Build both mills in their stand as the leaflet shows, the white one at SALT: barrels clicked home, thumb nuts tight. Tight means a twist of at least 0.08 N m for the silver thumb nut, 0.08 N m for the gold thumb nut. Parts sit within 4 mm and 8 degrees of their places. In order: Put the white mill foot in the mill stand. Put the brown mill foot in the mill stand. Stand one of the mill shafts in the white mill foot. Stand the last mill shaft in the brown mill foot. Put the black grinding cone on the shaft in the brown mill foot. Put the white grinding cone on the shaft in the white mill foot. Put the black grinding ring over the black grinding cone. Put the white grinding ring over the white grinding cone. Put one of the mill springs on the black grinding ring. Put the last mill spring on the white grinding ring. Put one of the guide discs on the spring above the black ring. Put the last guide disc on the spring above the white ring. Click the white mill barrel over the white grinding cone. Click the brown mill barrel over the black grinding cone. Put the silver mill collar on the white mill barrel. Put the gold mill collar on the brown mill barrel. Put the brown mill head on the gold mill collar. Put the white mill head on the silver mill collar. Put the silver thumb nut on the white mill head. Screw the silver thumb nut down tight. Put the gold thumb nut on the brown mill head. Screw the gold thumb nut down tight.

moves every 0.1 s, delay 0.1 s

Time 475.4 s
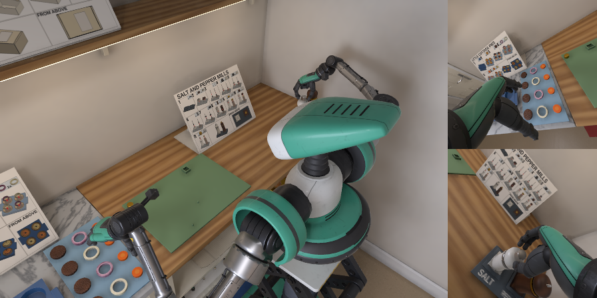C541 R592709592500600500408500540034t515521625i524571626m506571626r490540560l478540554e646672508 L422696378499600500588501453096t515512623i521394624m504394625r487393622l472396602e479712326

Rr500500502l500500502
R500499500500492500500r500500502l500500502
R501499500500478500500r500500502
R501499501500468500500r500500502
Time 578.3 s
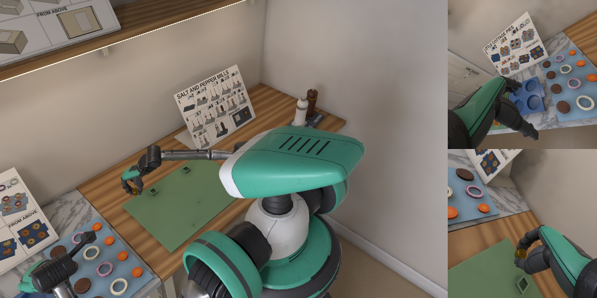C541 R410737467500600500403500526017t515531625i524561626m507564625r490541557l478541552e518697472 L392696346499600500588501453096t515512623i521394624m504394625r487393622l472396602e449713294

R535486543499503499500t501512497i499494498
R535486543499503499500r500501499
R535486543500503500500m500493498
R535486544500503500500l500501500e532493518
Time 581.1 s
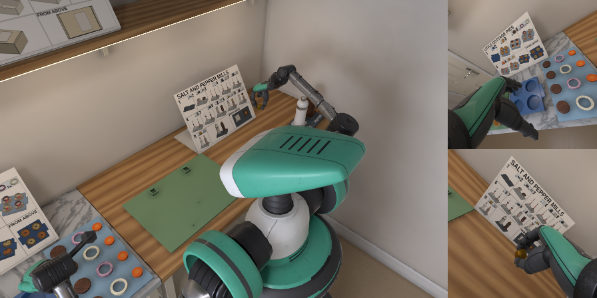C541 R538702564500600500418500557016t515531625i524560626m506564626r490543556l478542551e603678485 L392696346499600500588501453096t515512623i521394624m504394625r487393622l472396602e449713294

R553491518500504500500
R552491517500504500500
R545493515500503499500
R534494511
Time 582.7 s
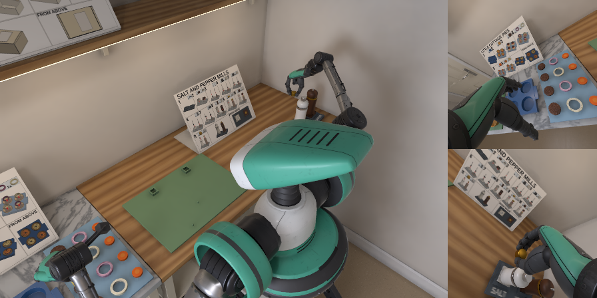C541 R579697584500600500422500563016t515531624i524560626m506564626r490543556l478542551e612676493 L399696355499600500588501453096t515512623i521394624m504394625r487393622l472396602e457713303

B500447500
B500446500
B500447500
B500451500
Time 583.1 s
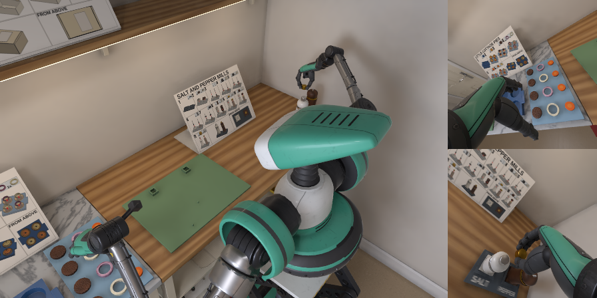C541 R594697600500600500422500563016t515531624i524560626m506564626r490543556l478542551e627676509 L415696371499600500588501453096t515512623i521394624m504394625r487393622l472396602e472713319

B500457500
B500465500
B500474500
B500485500
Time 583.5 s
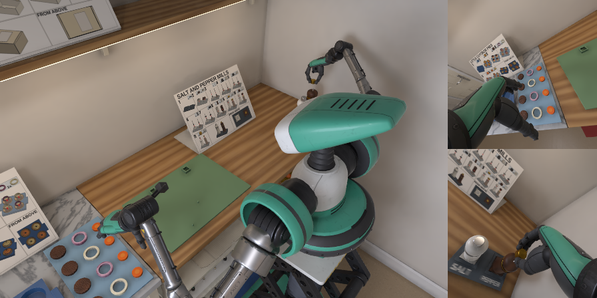C541 R607698614500600499422500563016t515531624i524560626m506564626r490543556l478542551e640676523 L428695385499600500588501453096t515512623i521394624m504394625r487393622l472396602e485713332

hold
hold
hold
hold
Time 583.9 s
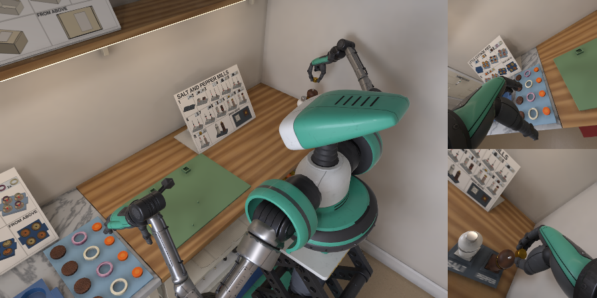C541 R610697616500600500422500563016t515531624i524560626m506564626r490543556l478542551e643676526 L430696387499600500588501453096t515512623i521394624m504394625r487393622l472396602e487713335

hold
hold
hold
hold
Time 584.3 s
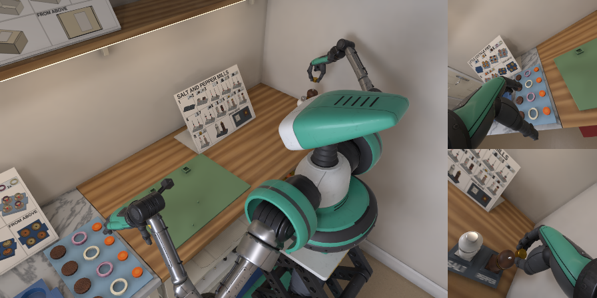C541 R610698616500600500422500563016t515531624i524560626m506564626r490543556l478542551e643676526 L430696387499600500588501453096t515512623i521394624m504394625r487393622l472396602e487713335

hold
hold
R501505501
R502510502
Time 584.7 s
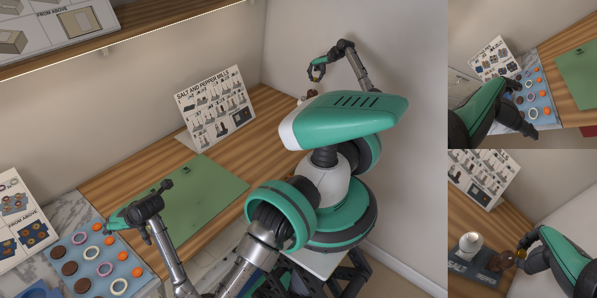C541 R609697616500600500422500563016t515531624i524560626m506564626r490543556l478542551e643676525 L430696387499600500588501453096t515512623i521394624m504394625r487393622l472396602e487713335

R503511502t499508498
R502509501
R501505501
hold
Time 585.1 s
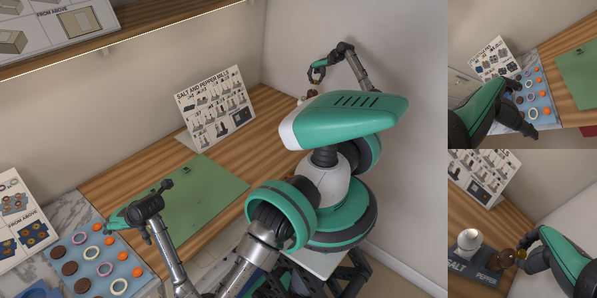C541 R610702617500600500422500563016t514531624i523560625m506564626r490543556l478542551e643676525 L430696387499600500588501453096t515512623i521394624m504394625r487393622l472396602e487713335

R500500500
hold
hold
R499503498
R498506497
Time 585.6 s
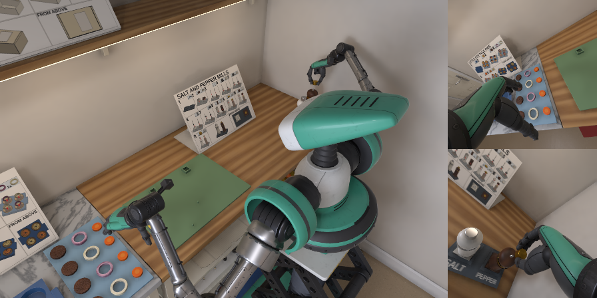C541 R610702617500600500422500563016t514531624i523560625m506564626r490543556l478542551e643676525 L430696387499600500588501453096t515512623i521394624m504394625r487393622l472396602e487713335

R498508497
R498508497
R500507498
R500505499
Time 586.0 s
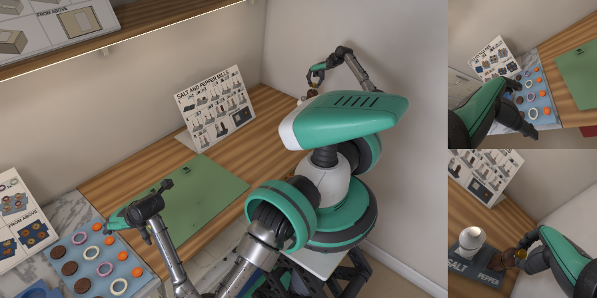C541 R609706615500600500422500563016t514531624i523560625m506564626r490543556l478542551e646676523 L430696387499600500588501453096t515512623i521394624m504394625r487393622l472396602e487713335

R500504500
R500505500
R500505500
R501504500
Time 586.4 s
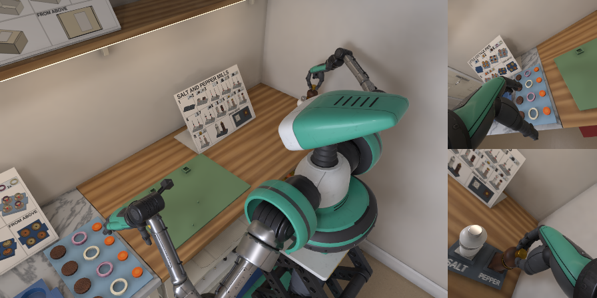C541 R609708615500600500422500563016t514531624i523560625m506564626r490543556l478542551e647676523 L430696387499600500588501453096t515512623i521394624m504394625r487393622l472396602e487713335

hold
Rt501509498i500497499m500494498
hold
hold
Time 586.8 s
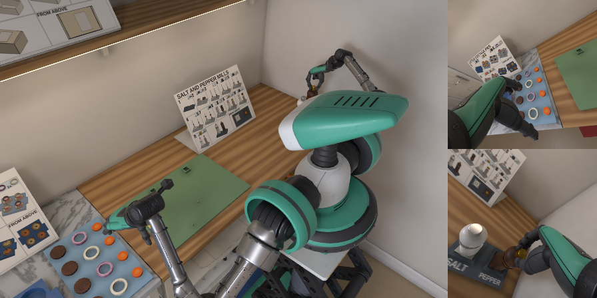C541 R610709615500600500422500563016t514531624i524560625m507564626r490543556l478542551e647676523 L430696387499600500588501453096t515512623i521394624m504394625r487393622l472396602e487713335

hold
Rt500504499i500499500m500497499
Rt499500500i499500500m500499500
Rt500499500i500501500m500501500
Rt500499500i500502500m500502500
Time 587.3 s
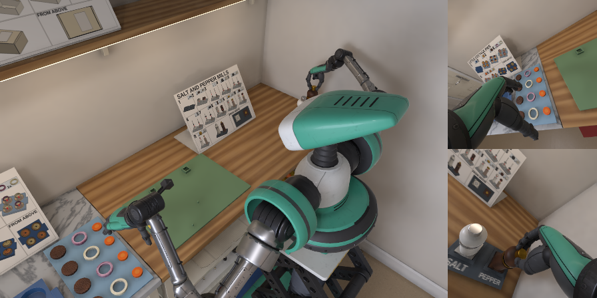C541 R610709615500600500422500563018t514530625i524561626m507565626r490543556l478542551e647676523 L430696387499600500588501453096t515512623i521394624m504394625r487393622l472396602e487713335

R500500499t500498500i500503500m500503500
Rt500497500i500503500m500503500
Rt500493500i500509500m500506500r500498503l501498502
Rt501495500m500504500r500499503l500499503
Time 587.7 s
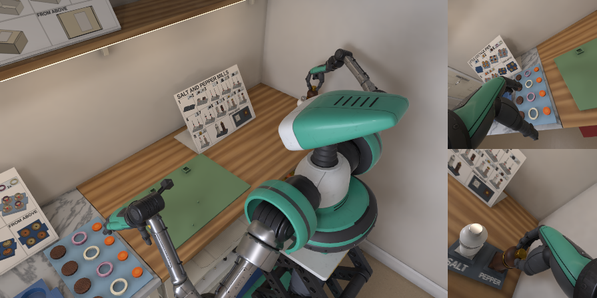C541 R610709615500600500422500563023t514527625i524563626m507568626r490543556l478542551e647676523 L430696387499600500588501453096t515512623i521394624m504394625r487393622l472396602e487713335

Rr500498506l501498505
Rl500499503
hold
Rr500500502l500500502
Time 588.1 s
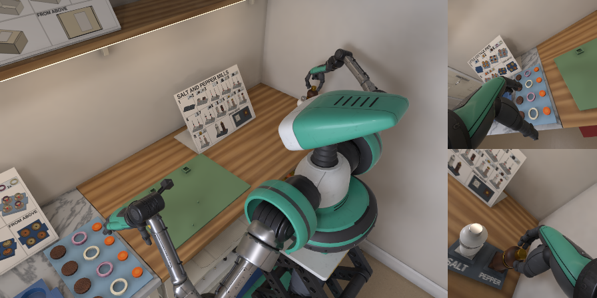C541 R610709615500600500422500563034t515523625i524571626m507571626r490541562l478540556e647676523 L430696387499600500588501453096t515512623i521394624m504394625r487393622l472396602e487713335

R500499501500496500500r500500502
R500499501500490500500r500500502
R499500501500490500500r500500502l501500502
R499500500500494500500
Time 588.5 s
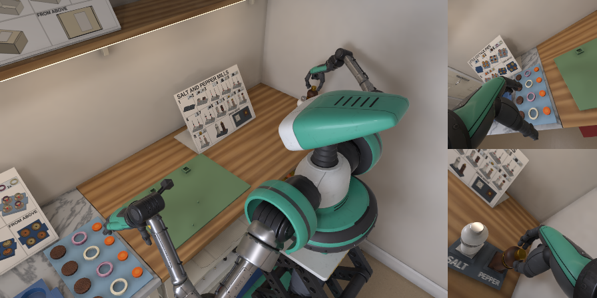C541 R610709615500600500418500558034t515522625i524571626m507571626r490541564l478540557e645677524 L430696387499600500588501453096t515512623i521394624m504394625r487393622l472396602e487713335

R500500500
Rr500499501l500499501
hold
hold
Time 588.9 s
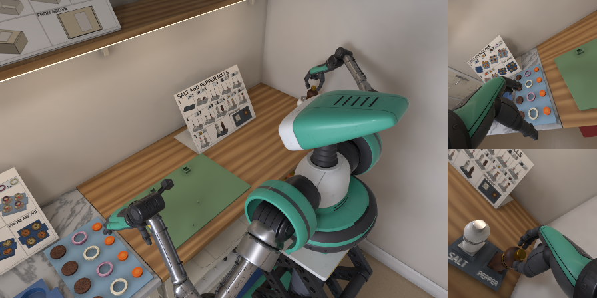C541 R609709616500600500415500553034t515522625i524571626m507572626r490541565l479540559e643678525 L430696387499600500588501453096t515512623i521394624m504394625r487393622l472396602e487713335

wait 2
Rt500506500i500494500m500493500
hold
Rt500506500i500494500m500493500
Rt500504499i499497499m499497499
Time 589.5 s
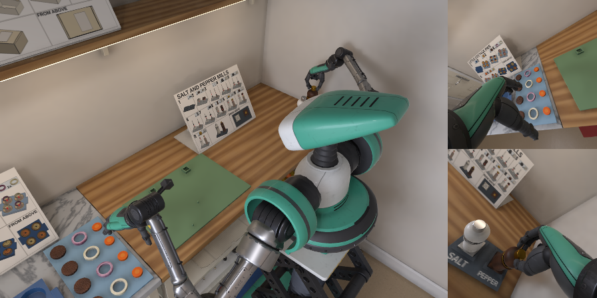C541 R609709616500600500415500553023t515527625i524566626m507565626r490540566l478539560e643678525 L430696387499600500588501453096t515512623i521394624m504394625r487393622l472396602e487713335

Rt501512496i499494498m499494497r500501498l500501498
Rt501518494i499491497m499491496r500500497l501500497
R501499500500511500500t501517495m500490496r500500497l501501497
R501498500501530499500t500514496r500500497l501501497
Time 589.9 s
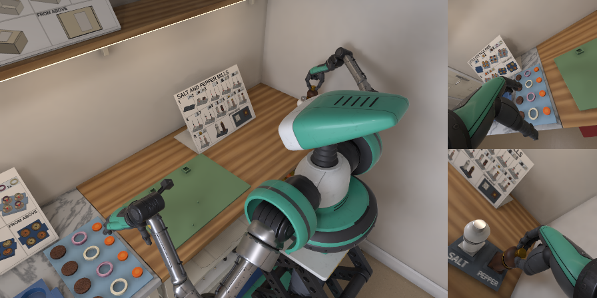C541 R609709616500600500416500554016t516532624i524562624m506564625r490540564l479539558e643678525 L430696387499600500588501453096t515512623i521394624m504394625r487393622l472396602e487713335

R501499500501543499500t500512497i499496499m500492497r500500497
R499499499501547500500t500511497i499497499r500500497l500500498
R499499500500548501500r500500497l500500498
R499499501500549500500t501512496i499496499l500500498
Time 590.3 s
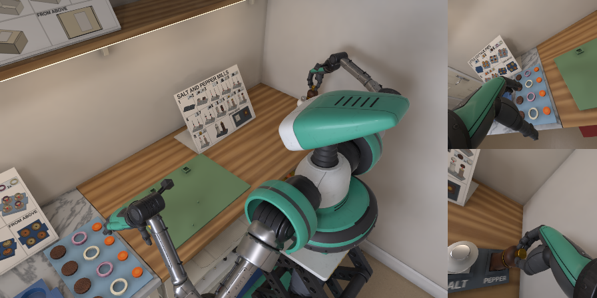C541 R610709616501600500462500592016t515531624i523561624m506564625r490540560l479540555e653672518 L430696387499600500588501453096t515512623i521394624m504394625r487393622l472396602e487713335

R500499501501549500500r500501497l500501498
R500499501501549500500
R500499501500550500500t500511497i500497499m500493497l500501498
R500499501500550499500r499501499e460526525
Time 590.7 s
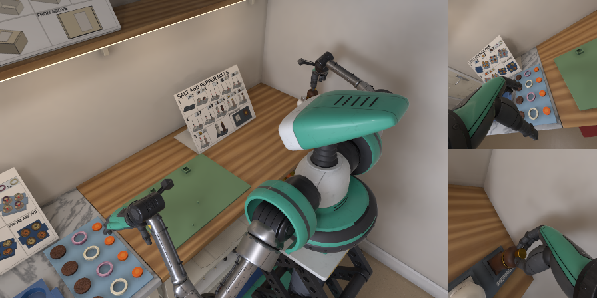C541 R610709616499600500531500595016t515531624i523561624m506564625r490541557l479541552e650674520 L430696387499600500588501453096t515512623i521394624m504394625r487393622l472396602e487713335

R500499500499549499500
R499499499499549499500
R499500498499539499500r500502499
R498500498499520499500
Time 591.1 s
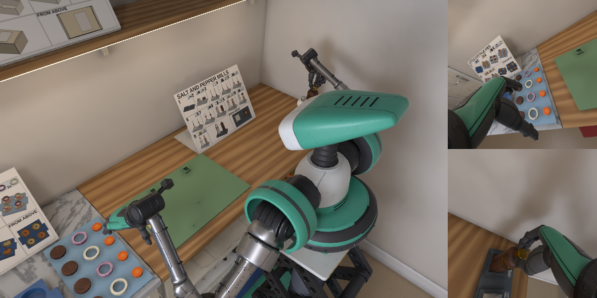C541 R610709617499600501580500559016t515531624i524561624m507564625r490542557l478541551e632683530 L430696387499600500588501453096t515512623i521394624m504394625r487393622l472396602e487713335

Rt501509498i499498500m499494498
Rt501507498
Rm500495498
Rt500507498i500498499
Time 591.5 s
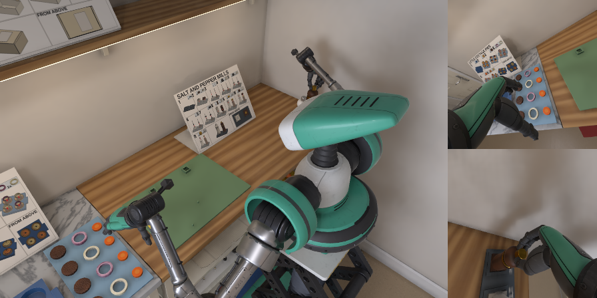C541 R610709616500600500590500545017t515531624i523561625m506564625r490543556l478541551e626684532 L430696387499600500588501453096t515512623i521394624m504394625r487393622l472396602e487713335

Rt500506498i500499499
Rm500496499
Rt500507499m500495499
Rt500509498i499497499
R500500500t500510498m499494498
Rt500509498
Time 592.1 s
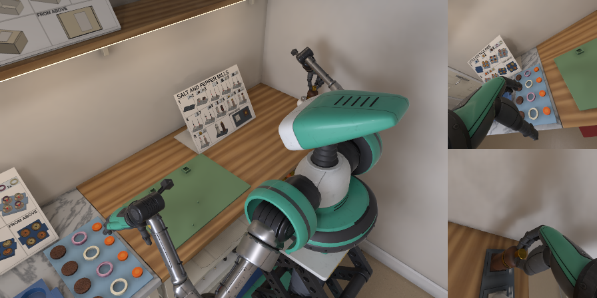C541 R610709617500600500589500545017t515531624i523562624m507564626r490543556l478541551e626684532 L430696387499600500588501453096t515512623i521394624m504394625r487393622l472396602e487713335

Rt500506498i500498499m500495498
Rt500502500i500499500m501499500
Rt500499500i500501500m501501500
Rt500499500i500502500m500502500
Rt500498500i500502500m500502500
Rt500498500i500503500m500502500
Rt500494500i500506501m500506500r500499501l500499501
Rr500500503l501498503
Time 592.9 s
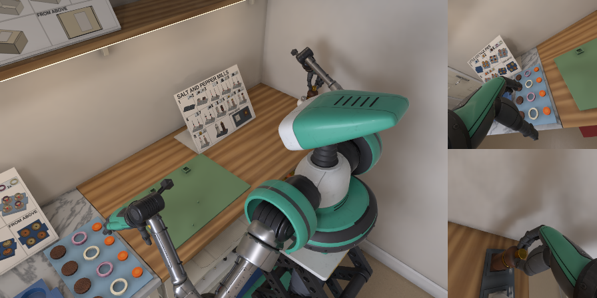C541 R609709617500600500589500545022t515528624i523564624m507567626r490543556l478541551e626684532 L430696387499600500588501453096t515512623i521394624m504394625r487393622l472396602e487713335

Ri500504501r500499504l501498505
Rt500498500i500502500m500501500r500497505
Ri500502500r500498505
Rr500499504l500500502
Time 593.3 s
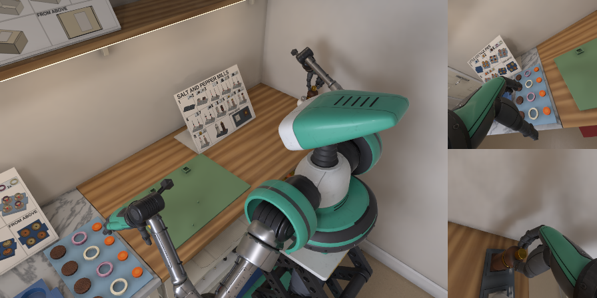C541 R609709617500600500589500545032t515523624i523570625m507572626r490542560l479539555e626684532 L430696387499600500588501453096t515512623i521394624m504394625r487393622l472396602e487713335

Rr500501503
Rr500500502l500500502
Rr500500502
Rl500500502
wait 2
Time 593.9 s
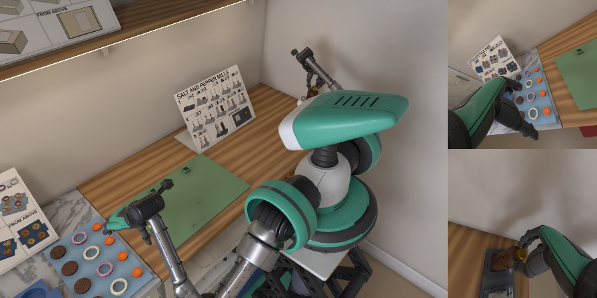C541 R610709617500600500590500545034t515523624i523571625m507572626r490541566l478539559e626684532 L430696387499600500588501453096t515512623i521394624m504394625r487393622l472396602e487713335

R500499500500481500500
R500499500500461500500
R502499499500452500500
R501499499500451501500
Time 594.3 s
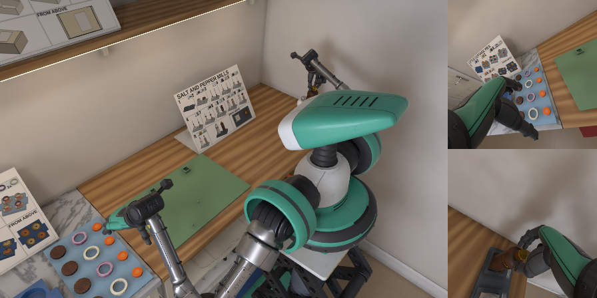C541 R609709617501600500569500573034t515522624i523571625m507572626r490541566l478539559e634683529 L430696387499600500588501453096t515512623i521394624m504394625r487393622l472396602e487713335

R499499499500450501500
R498499499500450501500
R499499499500451501500
R500499499500451502500
